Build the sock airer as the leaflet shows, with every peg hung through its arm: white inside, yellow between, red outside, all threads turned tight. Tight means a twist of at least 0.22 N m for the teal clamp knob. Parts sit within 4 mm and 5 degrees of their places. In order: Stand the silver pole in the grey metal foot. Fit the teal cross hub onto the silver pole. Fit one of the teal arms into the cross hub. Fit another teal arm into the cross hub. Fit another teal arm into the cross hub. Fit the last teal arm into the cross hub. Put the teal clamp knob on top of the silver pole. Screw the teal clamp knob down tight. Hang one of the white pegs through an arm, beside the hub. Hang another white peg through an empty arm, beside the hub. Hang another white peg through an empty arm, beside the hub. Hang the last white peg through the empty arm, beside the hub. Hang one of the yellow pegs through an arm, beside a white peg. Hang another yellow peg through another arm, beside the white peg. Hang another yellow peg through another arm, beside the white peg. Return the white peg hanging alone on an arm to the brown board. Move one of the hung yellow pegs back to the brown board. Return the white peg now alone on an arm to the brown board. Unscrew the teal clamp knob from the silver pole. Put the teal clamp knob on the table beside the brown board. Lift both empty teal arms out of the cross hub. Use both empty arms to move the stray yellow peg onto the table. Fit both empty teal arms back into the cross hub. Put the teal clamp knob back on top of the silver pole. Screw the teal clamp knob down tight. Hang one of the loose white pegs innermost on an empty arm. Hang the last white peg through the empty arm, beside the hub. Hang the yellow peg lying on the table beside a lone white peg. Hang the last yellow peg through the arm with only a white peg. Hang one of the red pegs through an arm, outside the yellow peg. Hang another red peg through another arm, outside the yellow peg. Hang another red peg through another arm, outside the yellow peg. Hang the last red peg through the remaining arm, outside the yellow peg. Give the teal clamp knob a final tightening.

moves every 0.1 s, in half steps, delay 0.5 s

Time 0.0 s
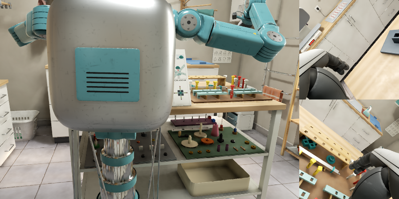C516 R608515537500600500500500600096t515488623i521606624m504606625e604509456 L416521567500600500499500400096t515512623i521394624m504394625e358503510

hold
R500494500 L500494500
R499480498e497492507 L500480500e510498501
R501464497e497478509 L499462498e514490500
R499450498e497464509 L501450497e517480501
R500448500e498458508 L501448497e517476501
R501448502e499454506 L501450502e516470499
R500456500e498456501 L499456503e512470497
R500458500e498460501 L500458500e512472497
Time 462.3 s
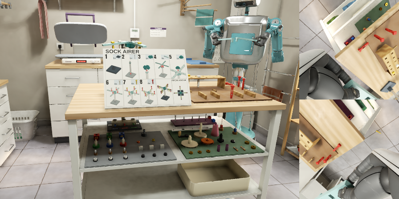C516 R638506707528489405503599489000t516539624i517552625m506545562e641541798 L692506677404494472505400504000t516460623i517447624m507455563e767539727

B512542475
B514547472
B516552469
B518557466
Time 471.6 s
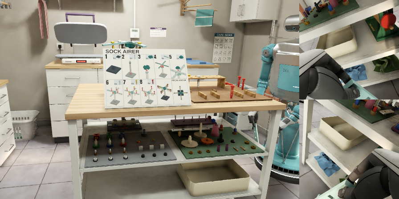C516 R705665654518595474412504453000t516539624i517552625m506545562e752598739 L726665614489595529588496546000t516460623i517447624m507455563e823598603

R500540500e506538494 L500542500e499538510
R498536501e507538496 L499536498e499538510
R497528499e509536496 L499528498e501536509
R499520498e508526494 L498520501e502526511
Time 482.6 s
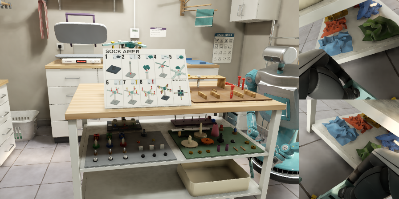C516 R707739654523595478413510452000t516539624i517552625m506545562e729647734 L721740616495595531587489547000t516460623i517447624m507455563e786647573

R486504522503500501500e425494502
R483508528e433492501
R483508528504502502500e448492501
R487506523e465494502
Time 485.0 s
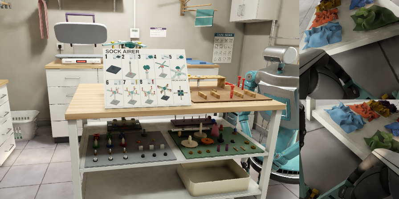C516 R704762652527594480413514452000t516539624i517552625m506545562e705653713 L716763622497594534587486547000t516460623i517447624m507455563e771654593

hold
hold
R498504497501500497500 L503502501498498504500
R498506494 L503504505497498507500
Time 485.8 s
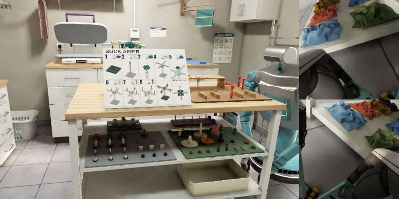C516 R704765652527594480413515453000t516539624i517552625m506545562e707654708 L716765622497594534587486547000t516460623i517447624m507455563e766654597

R504502495499500498500 L498502504
R502500496 L496502505
R502500496 L498500504501500502500
hold
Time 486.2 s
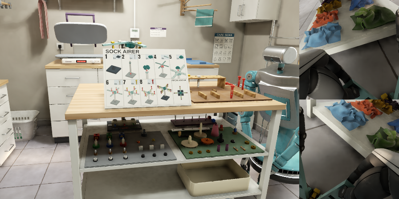C516 R704766650529594480413516453000t516539624i517552625m506545562e707654705 L717766624493594532588491547000t516460623i517447624m507455563e764654601

L500500500
hold
hold
R499496498 L501498502
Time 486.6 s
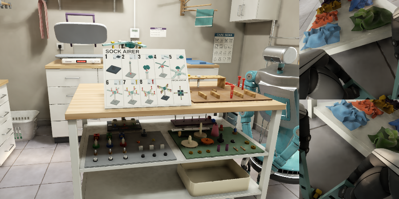C516 R704766649529593480413517453000t516539624i517552625m506545562e708654703 L716766625492594533588491547000t516460623i517447624m507455563e762653603

R501494497 L501496504
R501492497 L501492504
R501490497 L499490503
R500488500 L500488500
R501490502 L500488500
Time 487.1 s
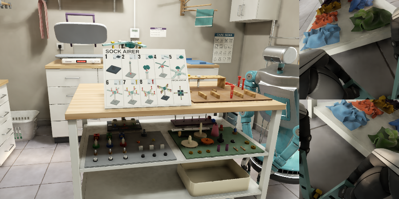C516 R704767649529593480414517453000t516539624i517552625m506545562e708654702 L716766625492594533588491547000t516460623i517447624m507455563e762653603

R500490500497500499500 L500488500
R499488498 L499488498
R500488500 L499490498
R502490499 L500490500
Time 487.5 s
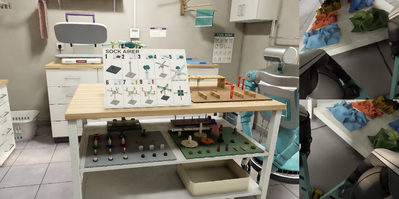C516 R704765649529593480413517453000t516539624i517552625m506545562e707654705 L716765625492594533588491547000t516460623i517447624m507455563e765654601

hold
hold
hold
hold
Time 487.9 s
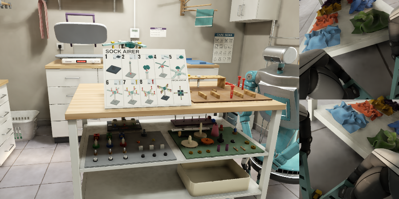C516 R704763649529593479414516453000t516539624i517552625m506545562e706654709 L716763625492594533588491547000t516460623i517447624m507455563e769654598

hold
R499496498 L498496501
R499494498 L497494499
R497492499 L499492498
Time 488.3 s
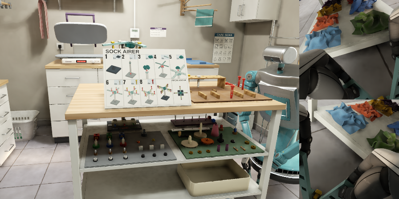C516 R705762649529593479414516453000t516539624i517552625m506545562e706653711 L716762625492594533588491547000t516460623i517447624m507455563e771654596

R497490499 L497492499
R496488498 L497488499
R495484496 L496484498
R495478496 L496478498
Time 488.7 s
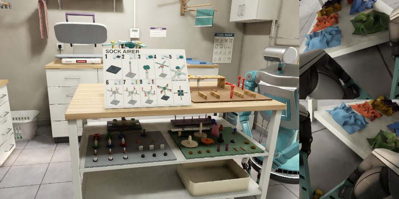C516 R705761649529593479414516452000t516539624i517552625m506545562e706653711 L716761625492594533588491547000t516460623i517447624m507455563e771654596

R492474496 L492472498501500502500
R491468494498500501500 L489468495
R488462493 L488462493
R486456493 L488456493501500502500
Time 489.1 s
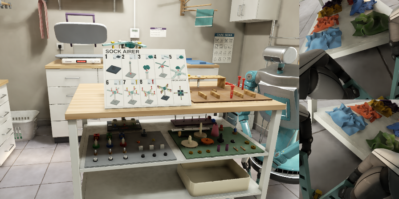C516 R704759649529593479414516453000t516539624i517552625m506545562e705653713 L715759625492594533588491547000t516459623i517447624m507455563e773654595

R484452491498500501500e469490526 L486452493499500503500
R487450492e471488524 L486450493
R487448492498500501500e472488523 L484446491
R484444491e474486522 L484444491501500502500
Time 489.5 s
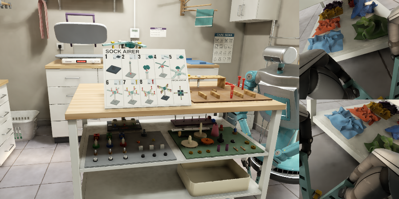C516 R703754648529593479413516452000t516539624i517552625m506545562e701652718 L714754624491594533588492547000t516459623i517447624m507455563e777653590

R484444491498500501500e473486521 L483444492499500503500
R484444491 L483444492
R484446491498500501500 L486446493501500502500
R484448491 L486448493501500502500
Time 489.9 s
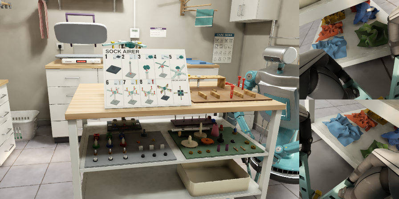C516 R700744646528594478413515452000t516539624i517552625m506545562e696650724 L711744623491594532588493547000t516459623i517447624m507455563e781651583

R486452490498500501500 L486450493499500503500e498490475
R487456492 L486456493
R488460493498500501500 L488460493
R489466495 L489466495501500502500
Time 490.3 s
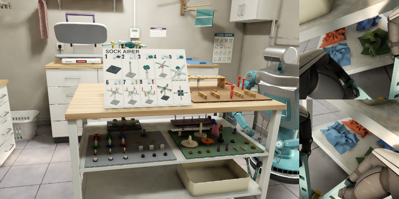C516 R696732644527594478413514452000t516539624i517552625m506545562e690647728 L708732621489594532588494547000t516459623i517447624m507455563e782649576

R491470494e484494501 L491470497
R494478494e486494500 L493478497
R498486497 L496486498
R499492498 L497492499
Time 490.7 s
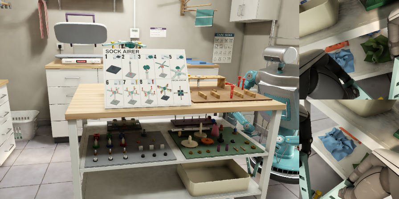C516 R693722642526594477413513452000t516539624i517552625m506545562e686645731 L705722619488594531588495547000t516459623i517447624m507455563e782647571

R496494498 L497494499
R496494498 L497494499
hold
R500498500 L500498500
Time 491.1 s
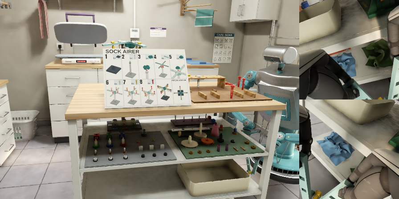C516 R691716641526594477413512452000t516539624i517552625m506545562e684643732 L703716618488594531588496547000t516459623i517447624m507455563e782646568

hold
hold
R502500499498500501500 Lt506473486
hold
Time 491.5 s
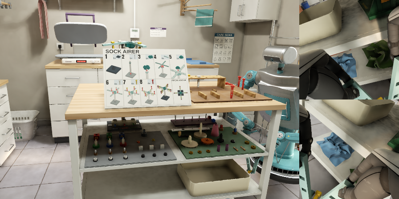C516 R691714641526594477413512452000t516539624i517552625m506545562e683643732 L702714618488594531588496547000t516459623i517447624m507455563e782645568

hold
hold
hold
L500500500501500502500
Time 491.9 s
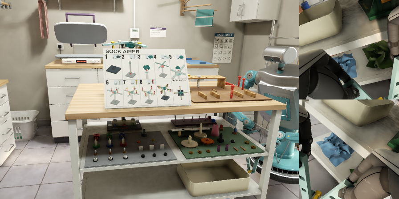C516 R691714641526594477413512452000t516539624i517552625m506545562e683643732 L702714618488594531588496547000t516459623i517447624m507455563e782645568

L500500500504500502500
L500500500507500503500
L500500500508500504500
L502500499508500504500
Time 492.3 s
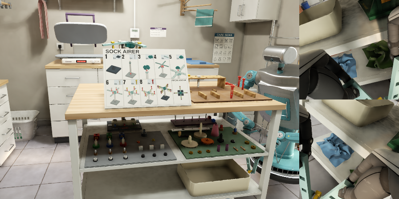C516 R691714641525594476413511452000t516539624i517552625m506545562e683643732 L702714618488594531588496547000t516459623i517447624m507455563e782645568

L502500499507500503500
hold
hold
R500498500 L500500500
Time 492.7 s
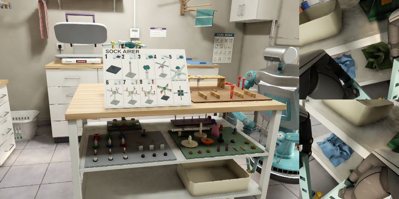C516 R691714641525594476413511452000t516539624i517552625m506545562e683643732 L702714618486593534588496547000t516459623i517446624m507455563e783645567

L500502500
R500498500
hold
hold
